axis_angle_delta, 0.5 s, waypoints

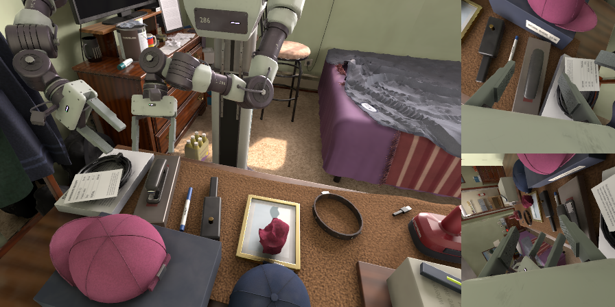R 614 -124 227, 17 82 -55, 6 -56 -82, 78. L 549 -67 162, 61 15 -78, 24 -97 0, 84. Camera 1022 246 580, -76 -17 -62, -24 97 4

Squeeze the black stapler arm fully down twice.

done
